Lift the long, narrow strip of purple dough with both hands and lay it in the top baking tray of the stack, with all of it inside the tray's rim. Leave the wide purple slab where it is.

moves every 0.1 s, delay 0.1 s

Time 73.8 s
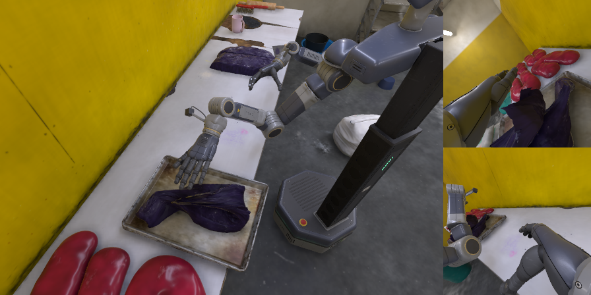C548 R551671493492557418400495506096t516480618i521614620m504614621r487615617l472612597e653673525 L477663371484592465539539584030t556396574i527357597m504347602r482355597l460378585e550676438

L505474535502504499500
L505478533502503499500
L504484526502502499500
L503489518502502499500
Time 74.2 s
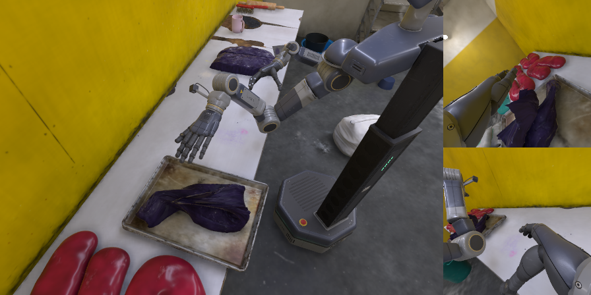C548 R551671493492557418400495506096t516480618i521614620m504614621r487615617l472612597e653673525 L478652387483593469544535582030t555396575i527357597m504347602r482355597l460378585e547673443

L503495509
hold
hold
hold
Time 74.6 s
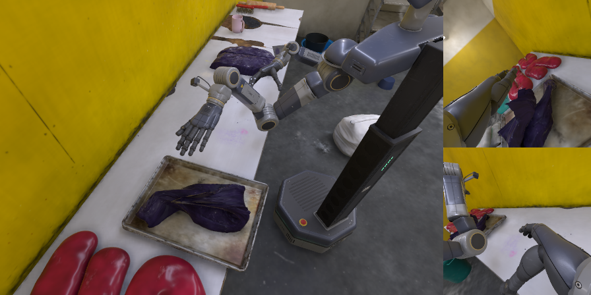C548 R551671493492557418400495506096t516480618i521614620m504614621r487615617l472612597e653673525 L479651390484594470546534582030t555396575i527357597m504347602r482355597l460378585e546672445

L501499499
hold
hold
hold
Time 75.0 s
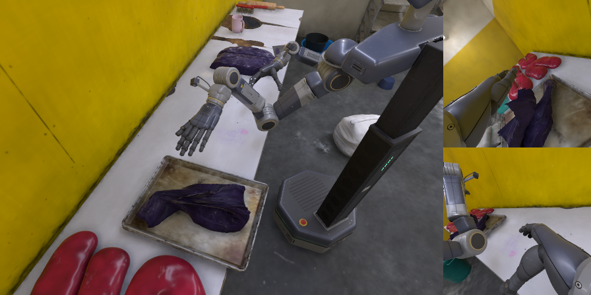C548 R551671493492557418400495506096t516480618i521614620m504614621r487615617l472612597e653673525 L479651390484594470546534582030t555396575i527357597m504347602r482355597l460378585e546672444

hold
hold
hold
hold
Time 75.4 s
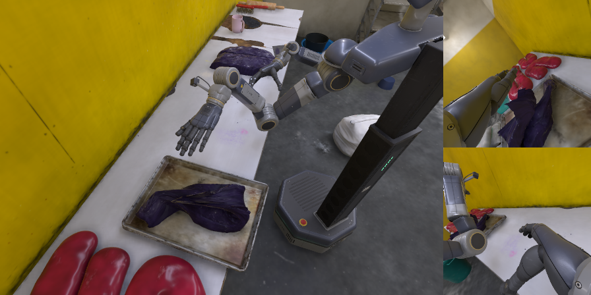C548 R551671493492557418400495506096t516480618i521614620m504614621r487615617l472612597e653673525 L479651390484594470546534582030t555396575i527357597m504347602r482355597l460378585e546672444

done
